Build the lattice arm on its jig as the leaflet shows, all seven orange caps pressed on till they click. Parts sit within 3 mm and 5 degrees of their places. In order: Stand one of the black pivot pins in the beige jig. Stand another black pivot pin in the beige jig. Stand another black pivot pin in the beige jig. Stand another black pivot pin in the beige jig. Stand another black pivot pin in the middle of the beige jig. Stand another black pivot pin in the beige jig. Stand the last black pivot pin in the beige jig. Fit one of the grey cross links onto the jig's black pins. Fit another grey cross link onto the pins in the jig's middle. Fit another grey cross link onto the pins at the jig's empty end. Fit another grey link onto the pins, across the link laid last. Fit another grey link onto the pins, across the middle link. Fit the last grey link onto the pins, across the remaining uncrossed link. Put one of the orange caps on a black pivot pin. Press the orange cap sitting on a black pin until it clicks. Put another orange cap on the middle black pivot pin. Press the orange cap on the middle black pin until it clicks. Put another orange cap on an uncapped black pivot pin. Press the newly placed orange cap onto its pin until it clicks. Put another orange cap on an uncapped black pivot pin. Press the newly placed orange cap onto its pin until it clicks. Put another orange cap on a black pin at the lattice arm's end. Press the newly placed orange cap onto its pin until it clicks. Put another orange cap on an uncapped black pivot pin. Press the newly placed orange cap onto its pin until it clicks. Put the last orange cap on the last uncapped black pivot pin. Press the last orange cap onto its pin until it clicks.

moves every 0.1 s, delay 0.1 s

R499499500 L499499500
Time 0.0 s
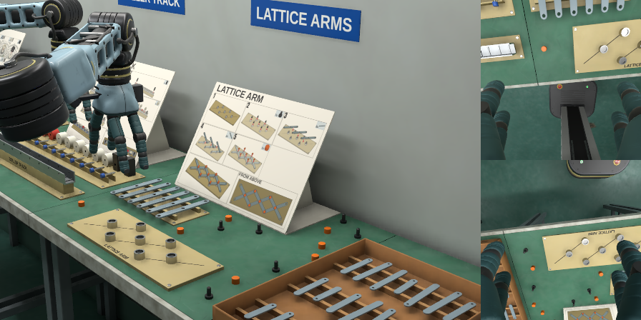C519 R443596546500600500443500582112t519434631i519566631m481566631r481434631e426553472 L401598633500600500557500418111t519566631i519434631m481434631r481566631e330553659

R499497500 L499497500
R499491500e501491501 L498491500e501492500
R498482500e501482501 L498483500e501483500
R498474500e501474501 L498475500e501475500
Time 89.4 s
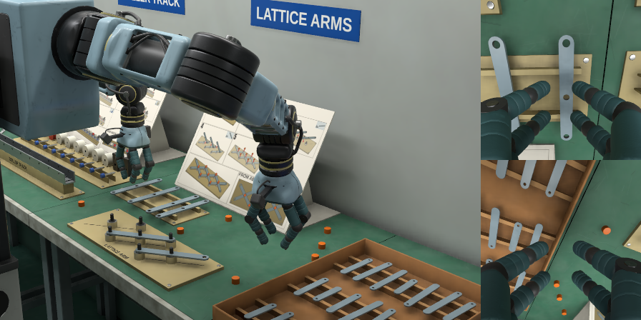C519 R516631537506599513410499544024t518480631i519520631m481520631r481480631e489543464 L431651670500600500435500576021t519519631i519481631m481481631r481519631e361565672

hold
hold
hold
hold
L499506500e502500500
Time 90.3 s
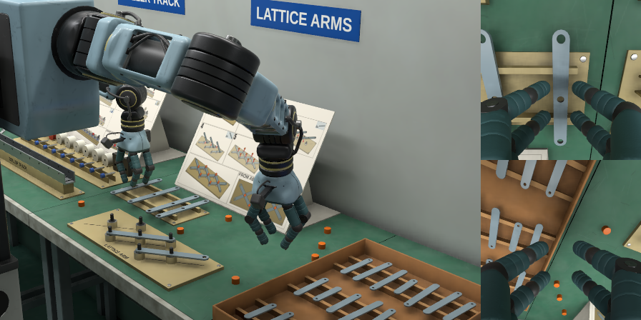C519 R516631537506599513410499544024t518480631i519520631m481520631r481480631e489543464 L431655670500600500434499576021t519519631i519481631m481481631r481519631e363567672

hold
hold
Lt500495500i500505500m500505500r500495500
L499500500
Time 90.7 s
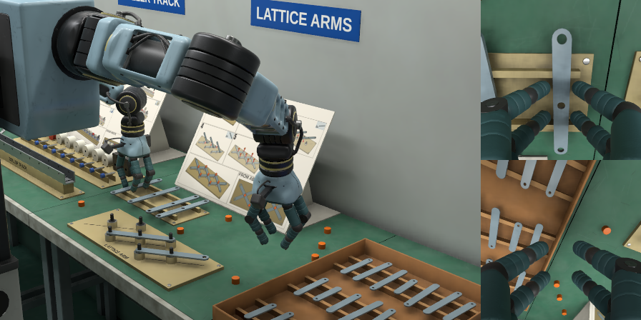C519 R516631537506599513410499544024t518480631i519520631m481520631r481480631e489543464 L431657670500600500434500575021t519519631i519481631m481481631r481519631e363567672

Lt500495500m500505500
Li500500501m500505500r500495500
Lt500495498i500507497m500507497r500493497
Lt500488494i500519491m500519491r500482491
Lt500481490i500530483m500529483r500472484
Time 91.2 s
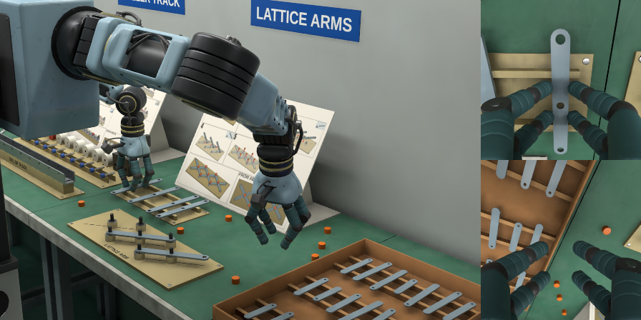C519 R516631537506599513410499544024t518480631i519520631m481520631r481480631e489543464 L431657670500600500434500575011t519513630i519486631m481486631r481514631e363567672

Lt500483492i500528485m500527485r500474486
L499501499t500489495i500519490m500519490r500481490
L498493496499502500500m500520489r500480489
L497485490499505500500t500487494i500521488m500521488r500479488
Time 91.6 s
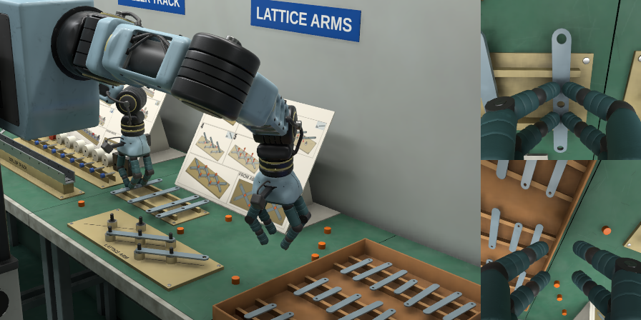C519 R516631536506599513410499544024t518480631i519520631m481520631r481480631e489543464 L432656670500600500435500576001t519509628i519491628m481492629r481509629e363567672

L495482477500511500500i500522487m500522487r500478487
L494486464500517500500t500486493i500523487m500523486r500476486
L493490456500521500500
L492493453500522500500
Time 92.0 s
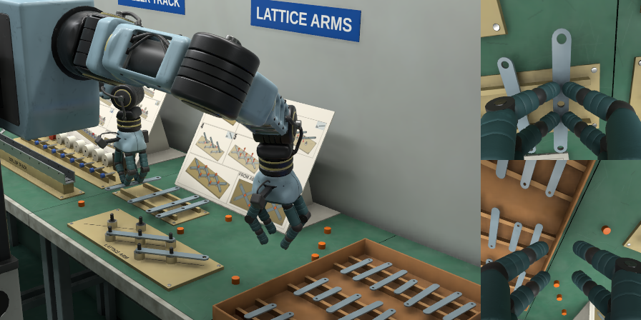C519 R516631537506599513410499544024t518480631i519520631m481520631r481480631e489543464 L430651661501600500447500585001t519509629i519491629m481492629r481509629e361565672

L492494453500522500500
L492495453500522500500
L492495453499523501500
L492494453499523501500
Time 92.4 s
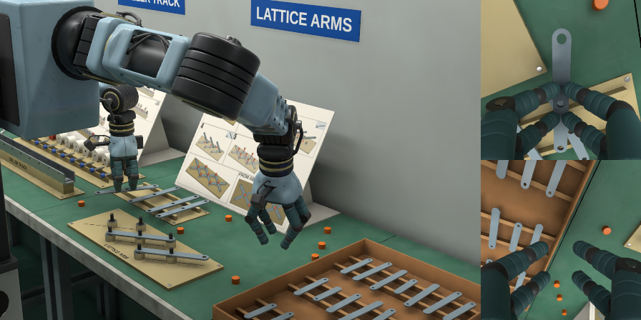C519 R516631537506599513410499544024t518480631i519520631m481520631r481480631e489543464 L428649642500600501476500597001t519509629i519491629m481491629r481509629e363567672

L492494453499522500500e517505498
L491495453500522500500
L491495454500522500500
L492496455500522500500
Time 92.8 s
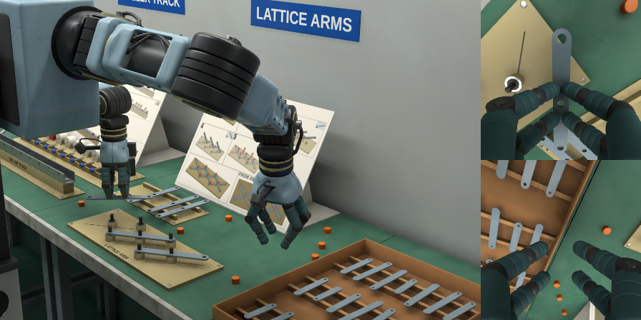C519 R516631537506599513410499544024t518480631i519520631m481520631r481480631e489543464 L427647627500600500500500600001t519509629i519491629m481491629r481509629e367569671

L493499462499519500500
L494503470499514500500
L496503483499508500500
hold
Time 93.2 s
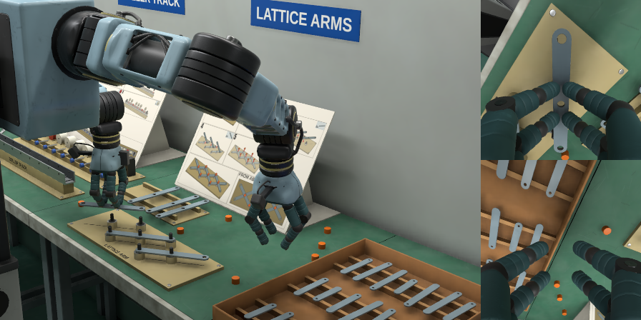C519 R516631536506599513410499544024t518480631i519520631m481520631r481480631e489543465 L425647613500600500523500597001t519509629i519491629m481491629r481509629e376574669

hold
L499500500
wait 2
L499502500
L499505499
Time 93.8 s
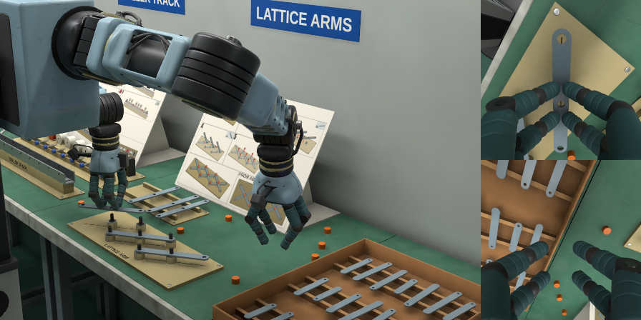C519 R516631537506599513410499544024t518480631i519520631m481520631r481480631e489543464 L425647613500600500524500597001t519509629i519491629m481491629r481509629e376574669

L499506499
L499506500
L499507500
L499507500
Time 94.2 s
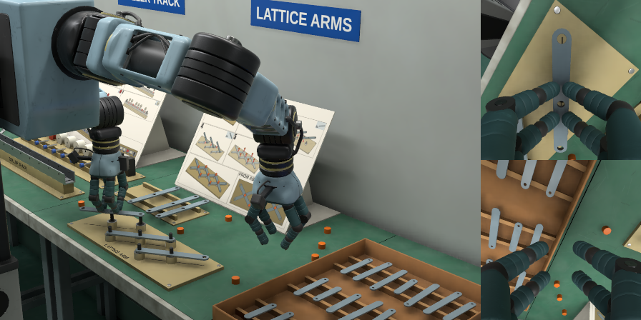C519 R516631536506599513410499544024t518480631i519520631m481520631r481480631e489543464 L425649612500600500524500597001t519509629i519491629m481491629r481509629e376575668

L499507500
L499506500
L499506500
L499506500
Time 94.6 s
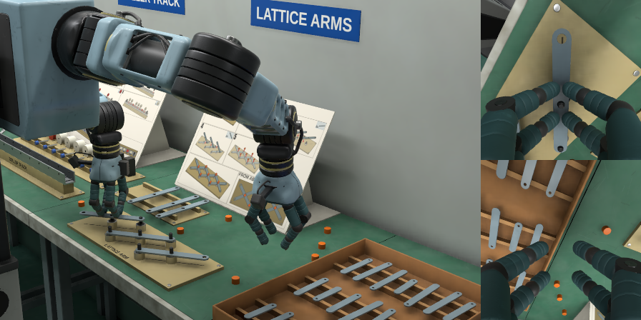C519 R516631536506599513410499544024t518480631i519520631m481520631r481480631e489543464 L425652612500600500524500597001t519509629i519491629m481491629r481509629e376576667

L499506500
L499504500
hold
hold
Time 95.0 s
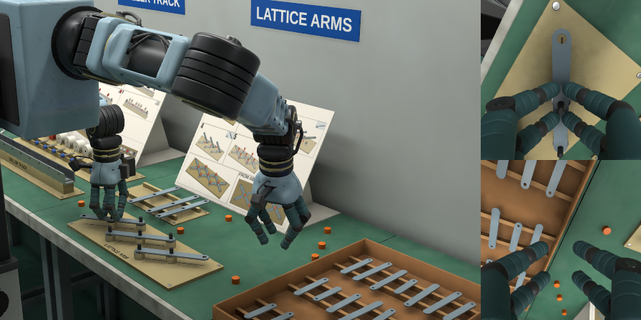C519 R516631537506599513410499544024t518480631i519520631m481520631r481480631e489543464 L425654612500600500524500597001t519509629i519491629m481491629r481509629e376577667

hold
L499501500t500487494i500521488m500521488r500479488
Lt500496498i500509495m500509495r500491495
Lt500507502i500494501m500494501r500505501
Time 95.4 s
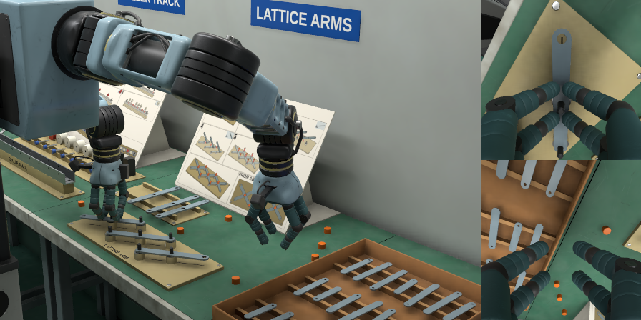C519 R516631537506599513410499544024t518480631i519520631m481520631r481480631e489543465 L425654612500600500524500597001t519509629i519491629m481491629r481509629e376577667

Lt500511502i500489502m500489502r500511502
Lt500512503i500487503m500487503r500513503
L499497500t500510502i500491502r500512503
L499486500t500503501i500496501m500496501r500504501
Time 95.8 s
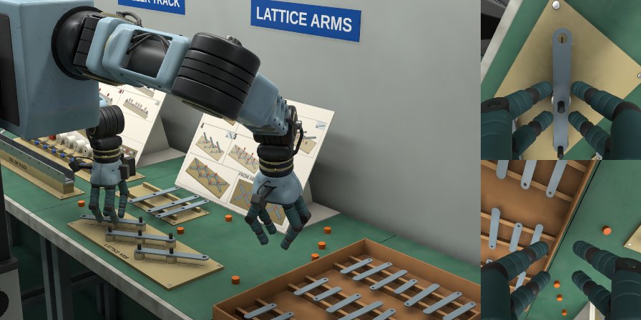C519 R516631536506599513410499544024t518480631i519520631m481520631r481480631e489543465 L425654612500600500524500597021t519519631i519482631m481482631r481518631e376577667

L499477501500502500500t500499500e503489505
L502478505500508500500
L505486510500515500500t500498499i500502499m500502499r500498499
L507494514500520500500t500499500i500501500m500501500r500499500
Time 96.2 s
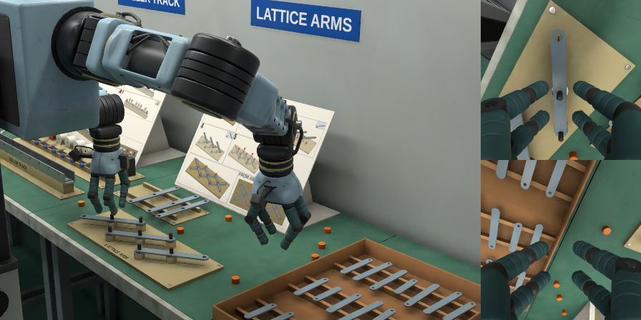C519 R516631536506599513410499544024t518480631i519520631m481520631r481480631e489543464 L426648613500600500529500596024t519520631i519480631m481480631r481521631e376574669

L507498516500522500500r500499500
L507500516501522500500
L507500516501522500500
L507500515500522500500
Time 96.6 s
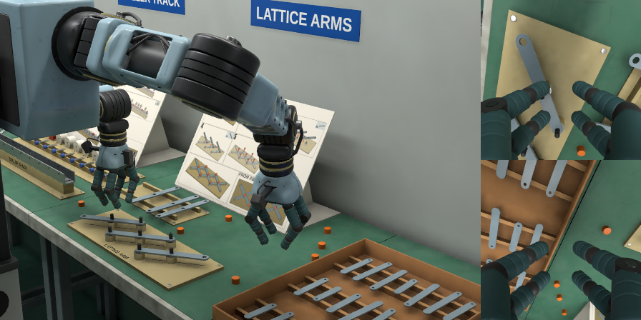C519 R516631537506599513410499544024t518480631i519520631m481520631r481480631e489543464 L429647620500600500557500582022t519519631i519481631m481481631r481520631e377569671

L507500515500522500500
L507501515500522500500
L507501516500522500500e502489503
L507501516500522499500e502489503
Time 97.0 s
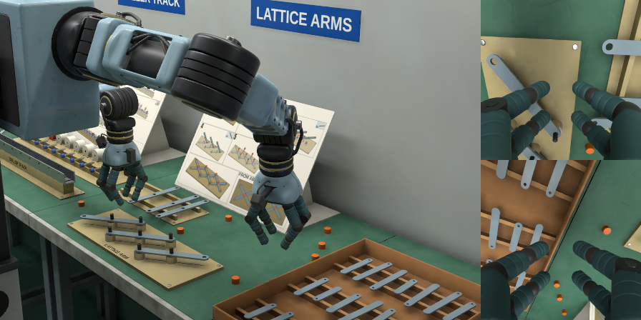C519 R516631537506599513410499544024t518480631i519520631m481520631r481480631e489543464 L431647625500600500575501566022t519519631i519481631m481481631r481520631e377567672

L507500516500522499500
L507500515500522500500
L507500515500522500500
L507500515500522500500
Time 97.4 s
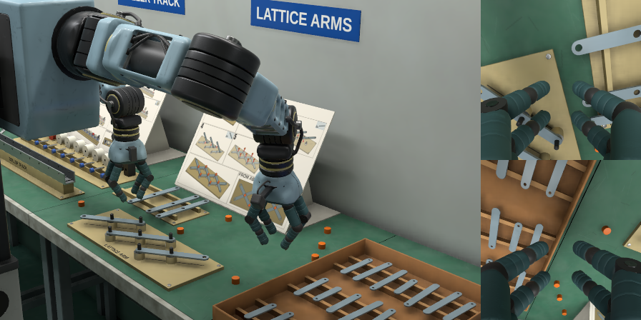C519 R516631537506599513410499544024t518480631i519520631m481520631r481480631e489543464 L434647631500600499592501539022t519519631i519481631m481481631r481520631e377563673

L507501515500522499500
L507501515501522499500
L507500516501522500500
L507500515500523500500
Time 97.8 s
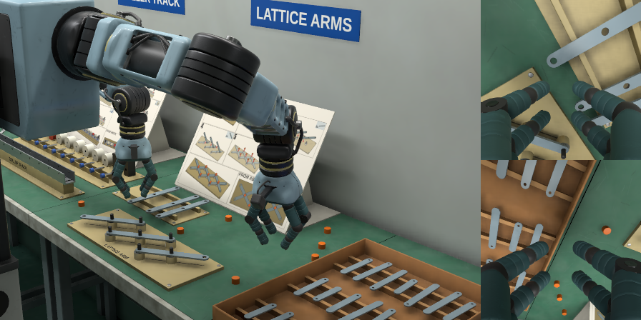C519 R516631537506599513410499544024t518480631i519520631m481520631r481480631e489543464 L437648637500600500599500512022t519519631i519481631m481481631r481520631e378561673

L507500515500522500500
L507500515500522499500
L507500515500522499500
L506501516500522500500e504492501
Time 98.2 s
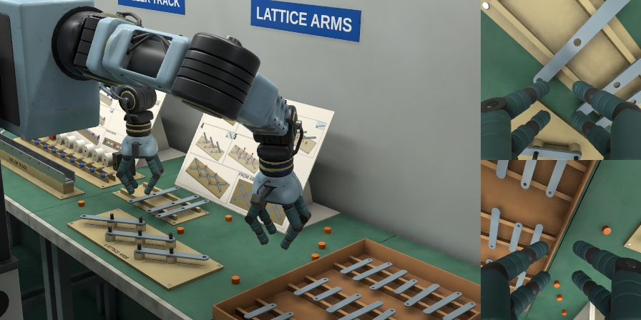C519 R516631537506599513410499544024t518480631i519520631m481520631r481480631e489543464 L439648642500600500599500487022t519519631i519481631m481481631r481520631e378559673

L507501516500522500500
L507500516501522500500
L507500515500522499500
L507500515500522499500
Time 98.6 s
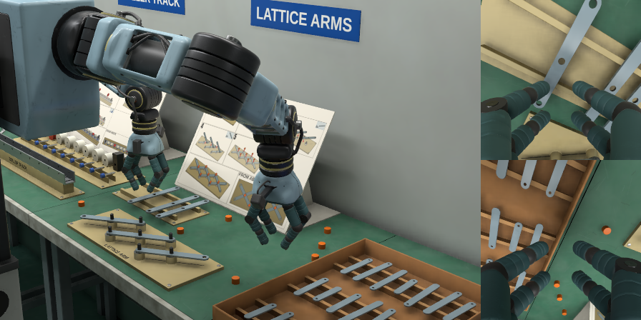C519 R516631537506599513410499544024t518480631i519520631m481520631r481480631e489543464 L442648648500600500590500457022t519519631i519481631m481481631r481520631e380557674

L507501515500522500500
L507501515501522500500
L507502515500522500500
L505504513500518499500
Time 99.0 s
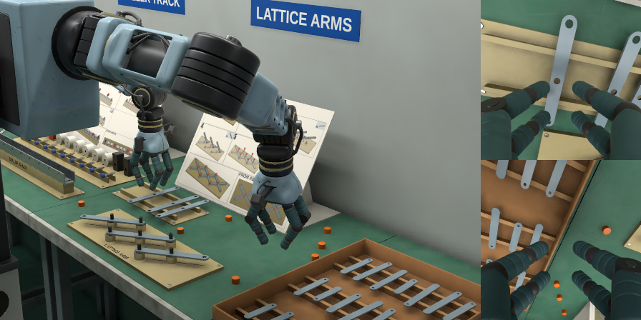C519 R516631537506599513410499544024t518480631i519520631m481520631r481480631e489543464 L445649653499600500577500436022t519519631i519481631m481481631r481520631e381556673

L504506510500514499500
L501505505
L500503502500504500500
hold
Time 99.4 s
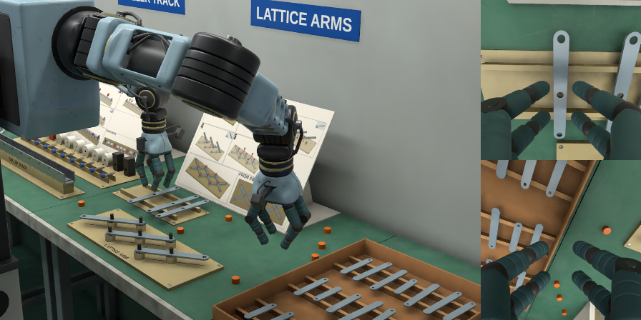C519 R516631537506599513410499544024t518480631i519520631m481520631r481480631e489543464 L446651657500600500566500425022t519519631i519481631m481481631r481520631e382557673

hold
hold
L499505499
L498511499
L498516499
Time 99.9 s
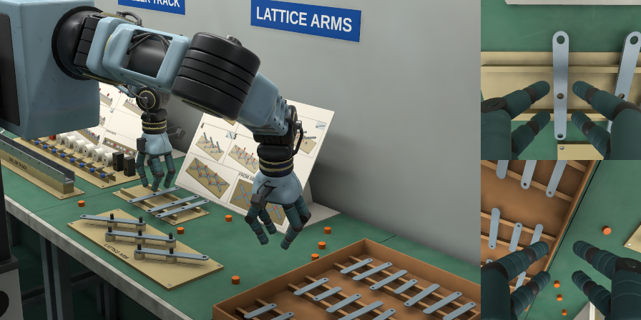C519 R516631537506599513410499544024t518480631i519520631m481520631r481480631e489543464 L446651657500600500565500424022t519519631i519481631m481481631r481520631e383557673

L498515500
L499510500
L499504500
L499501500
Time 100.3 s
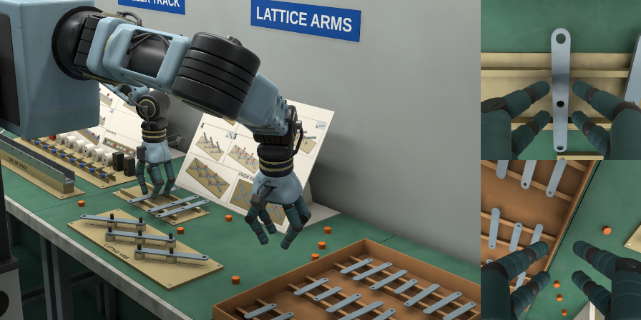C519 R516631537506599513410499544024t518480631i519520631m481520631r481480631e489543464 L446657657499600500566500424022t519519631i519481631m481481631r481520631e384560672

Lt500494500i500505500m500505500r500495500
hold
Lt500494500i500505500m500505500r500495500
Lt500499500i500501500m500505500r500495500
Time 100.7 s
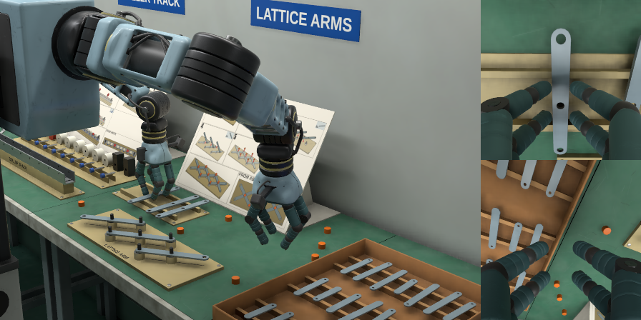C519 R516631537506599513410499544024t518480631i519520631m481520631r481480631e489543464 L446657657500600500566500424015t519515632i519484631m481484631r481516631e384560672

Lt500497499i500502499m500502499r500498499
Lt500490496i500514495m500514495r500487495
Lt500482492i500525488m500525488r500476488
Lt500478489i500532482m500531482r500470483
L499500499t500484492i500526486m500525486r500477488
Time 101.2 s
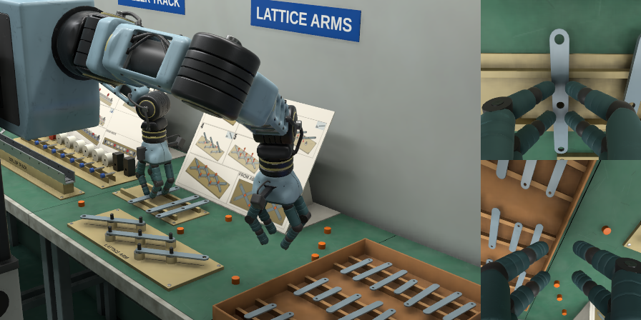C519 R516631536506599513410499544024t518480631i519520631m481520631r481480631e489543464 L446656657500600500565500424000t519508629i519491629m481492629r481508629e384560672

L497493497500498500500t500487494m500521488r500480489
L495485492500495500500t500486493i500522488m500522487r500479488
L490482483501488500500i500523487m500523486r500478487
L485485474500483500500t500485492i500524486m500524486r500476486
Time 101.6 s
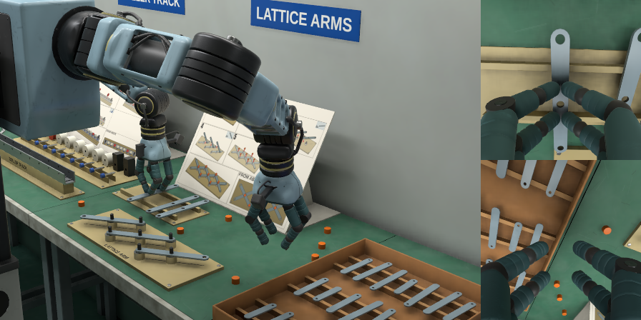C519 R516631537506599513410499544024t518480631i519520631m481520631r481480631e489543464 L446653655500600500568500427000t519508629i519491629m481492629r481508629e383559673

L482490467500479500500t500484491i500525485m500525484r500476485
L481492466500478500500e496499501
L481494466500477500500
L481494466499477500500
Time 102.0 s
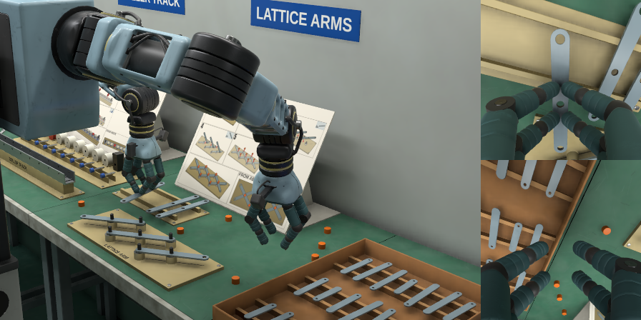C519 R516631536506599513410499544024t518480631i519520631m481520631r481480631e489543464 L440649643500600501585500447001t519508629i519491629m481491629r481508629e380558673

L481494465499477500500
L481493465499478500500
L481493466500478500500
L481494466500478501500
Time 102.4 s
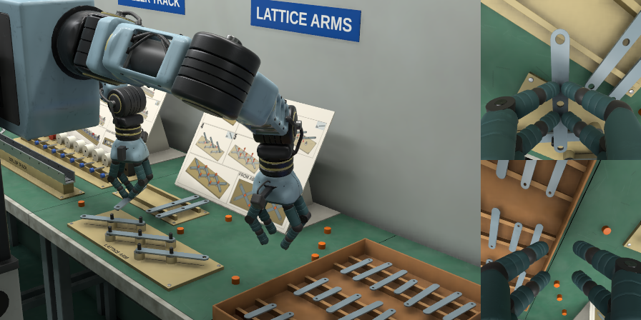C519 R516631537506599513410499544024t518480631i519520631m481520631r481480631e489543464 L433647629501600500597499477001t519508629i519491629m481491629r481508629e379561673

L481494466500478501500
L482496466499478500500
L484499471499481500500e507511495
L487502478499485500500
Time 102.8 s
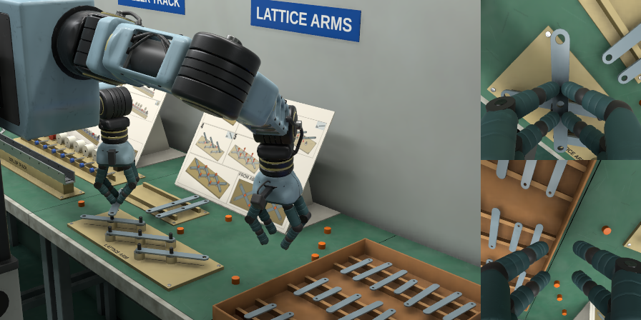C519 R516631536506599513410499544024t518480631i519520631m481520631r481480631e489543465 L428645617500600500600500503001t519508629i519491629m481491629r481509629e381565671

L492503488
hold
L498500499500499500500
hold
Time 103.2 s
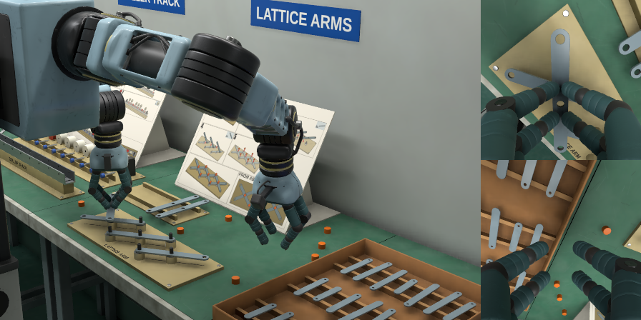C519 R516631536506599513410499544024t518480631i519520631m481520631r481480631e489543464 L426646613500600500599500511001t519508629i519491629m481491629r481509629e382567671

hold
L499500500
L499503500
L499505500500501500500
L499506499
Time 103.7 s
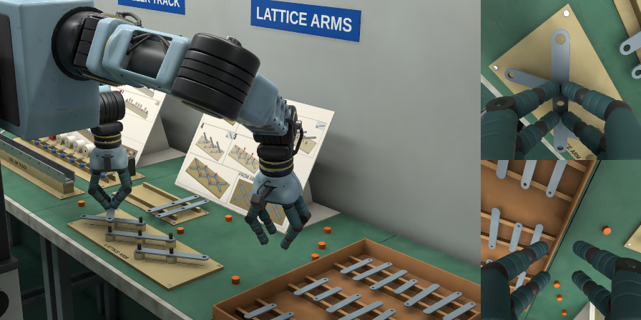C519 R516631536506599513410499544024t518480631i519520631m481520631r481480631e489543464 L426647613500600500599500511001t519508629i519491629m481491629r481508629e382567671

L499506499500501500500
L499507500
L499507500
L499507500
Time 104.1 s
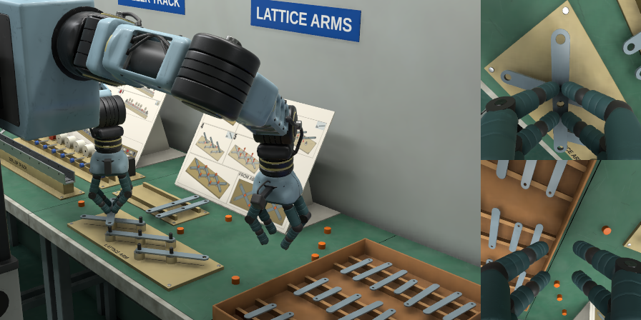C519 R516631536506599513410499544024t518480631i519520631m481520631r481480631e489543464 L426649613500600500600500510001t519508629i519491629m481491629r481508629e382568670

L499506500
L499506500
L499499500
hold
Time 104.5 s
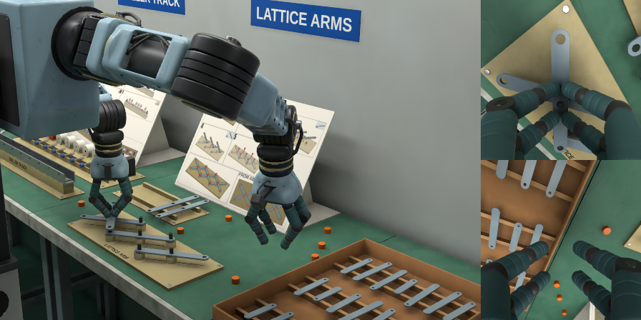C519 R516631537506599513410499544024t518480631i519520631m481520631r481480631e489543464 L426651613500600500600500510001t519508629i519491629m481491629r481508629e382569670

hold
hold
hold
hold
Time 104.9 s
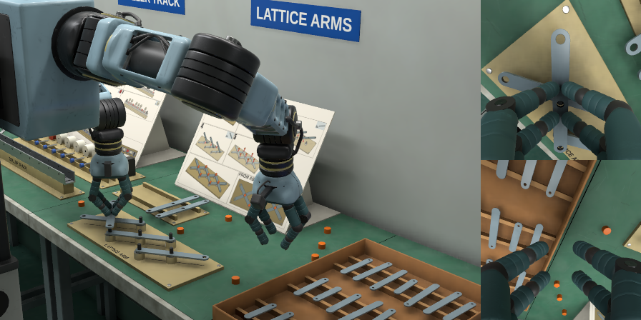C519 R516631536506599513410499544024t518480631i519520631m481520631r481480631e489543464 L426650613500600500600500510001t519508629i519491629m481491629r481508629e382569670

hold
L499500501
L499502501
L499504501
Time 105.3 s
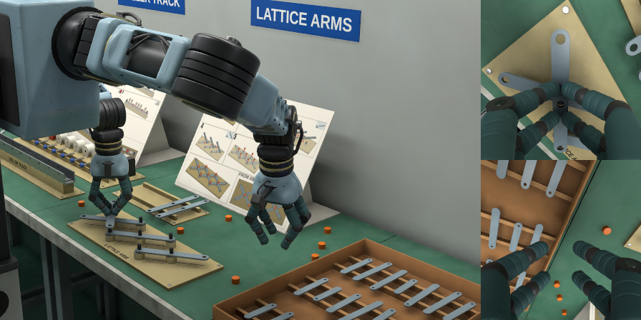C519 R516631536506599513410499544024t518480631i519520631m481520631r481480631e489543464 L426650613500600500600500510001t519508629i519491629m481491629r481508629e382569670

L499506501
L499507501
L499505500
L499503500
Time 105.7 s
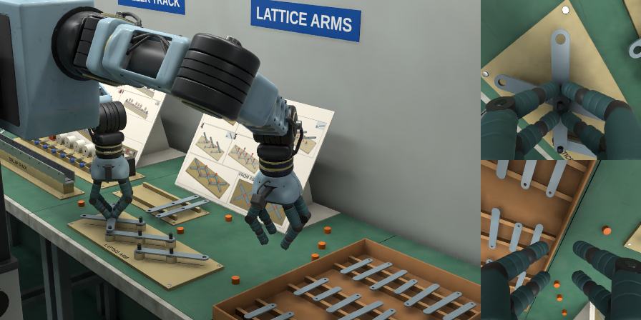C519 R516631536506599513410499544024t518480631i519520631m481520631r481480631e489543464 L426653614500600500600500510001t519508629i519491629m481491629r481508629e382569670

hold
hold
hold
R494501510500501500500t500502499i500496499m500497499r500503499 Lt500486493i500523487m500523487r500479488
R488503522499502500500t500504498i500493498m500494498r500506498 L499501500t500496497i500510494m500510494r500491495
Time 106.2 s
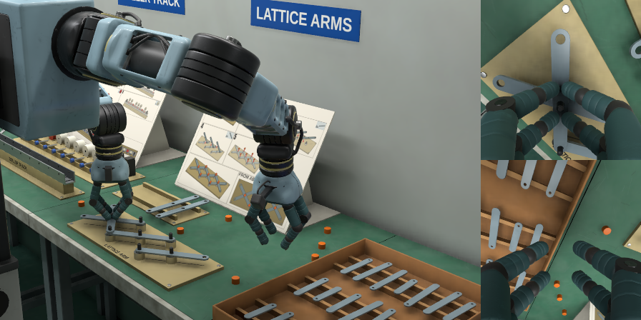C519 R516631536506599513410499544024t518480631i519520631m481520631r481480631e489543464 L426653614500600500600500510001t519508629i519491629m481491629r481508629e382570669

R481506536499504501500t500502500i500497500m500498500r500502500 Lt500507501i500495500m500495500r500506501
R477507545498505501500t500503500i500495499m500495499r500504499 Lt500512502i500489502m500489502r500511502
R474508551498506501500t500498501i500504501m500503501r500497501 L499499501t500513503i500487503m500487503r500513503
R473508554498506501500m500503501r500497501 L498497501m500488503r500513503
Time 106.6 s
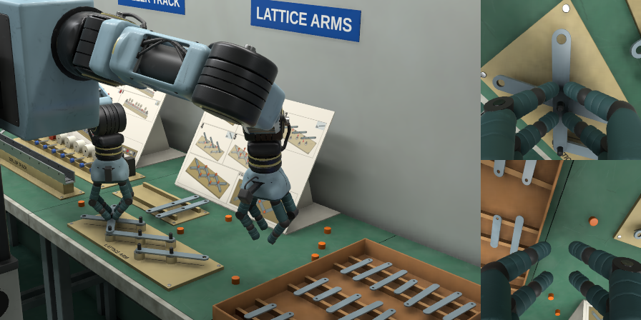C519 R509634549506599511412500548016t518483630i519515630m481516630r481484630e500550475 L426653614500600500600500510013t519516630i519486630m481486630r481513630e382570669

R472509555499507501500 L497489504500499500500t500503500i500496501m500495501r500505501
R472509554499507501500e528523555 L495481509499497500500t500499500m500499500r500501500
R471508554499506501500 L489478523498491499500i500501500m500501500
R472508554499506501500 L482479539497486499500t500499500
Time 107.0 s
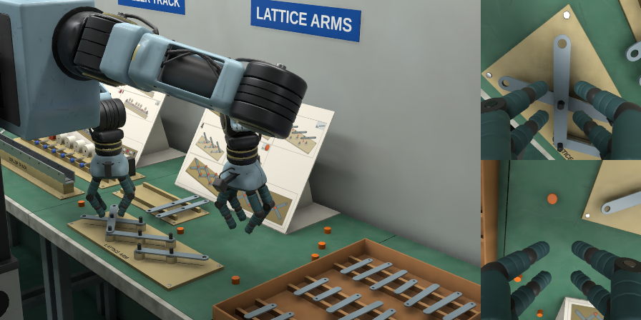C519 R499637569505600508417500556022t518481631i519519631m481519631r481481631e510559496 L425649616500600499599500512025t519520631i519479631m481479632r481521631e377566672

R472508555499506501500 L477481550497482499500r500499500
R471508555499506502500 L476482554496480500500
R472509554499506502500 L476483554496480500500
R473509553499506502500 L476484554497480499500
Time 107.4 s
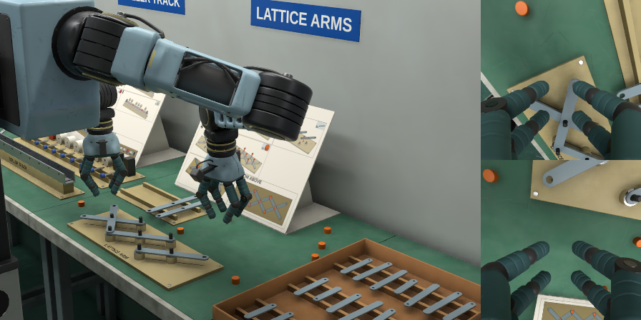C519 R489640586504600505421500561022t518481631i519519631m481519631r481481631e512566513 L418643631502600496595500531023t519520631i519480631m481479632r481520631e359559673

R473509553499506501500 L476484553497480498500
R473509553499506501500 L476484553497480498500
R473509553500506501500e480511557 L477483553497480498500
R473509553500507502500 L478484551497481499500
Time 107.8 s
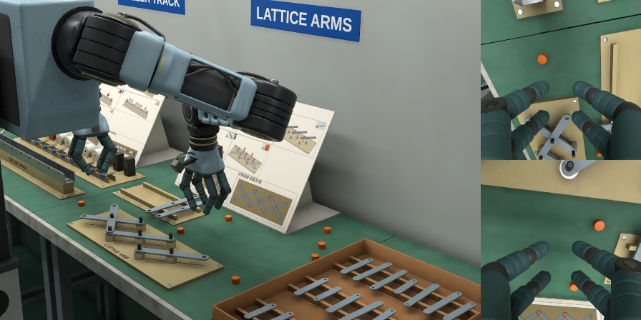C519 R478644608503600502427501568022t518481631i519519631m481519631r481481631e505573540 L408636652506599492583500556023t519520631i519480631m481480632r481520631e333549666

R474509553500507502500 L481486543498484499500
R475510551500506502500 L485490533499488499500
R479512542500505501500 L491494519500492499500
R485512530
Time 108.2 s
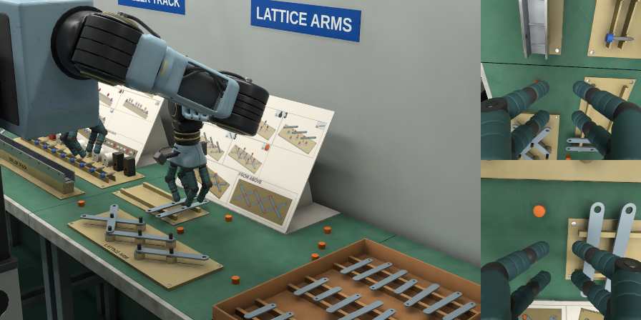C519 R468647625500600500432500573022t518481631i519519631m481519631r481481631e496576554 L401632666510599490571500570023t519520631i519480631m481480632r481520631e326547661

R492508516501502500500
hold
hold
hold
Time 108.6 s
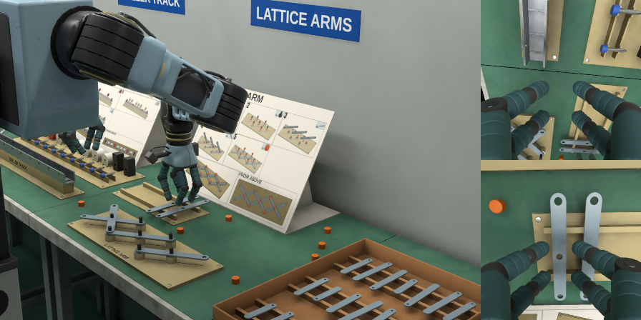C519 R464650633500600500434500575022t518481631i519519631m481519631r481481631e488577562 L400631669511599491569499572023t519520631i519480631m481480632r481520631e325546661

hold
hold
hold
R501500498 L500499498
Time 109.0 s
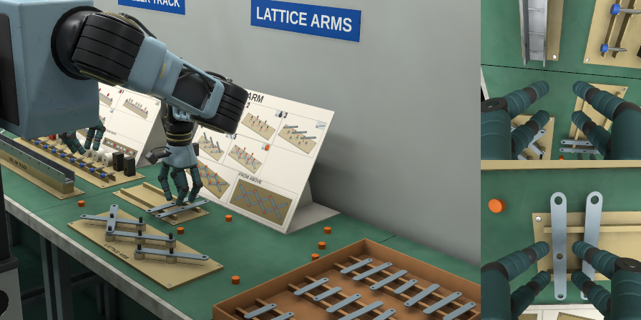C519 R464651633500600500434500575022t518481631i519519631m481519631r481481631e488577562 L400631669511599491569499572023t519520631i519480631m481480632r481520631e325546661

R502500498
hold
hold
hold
R500505499
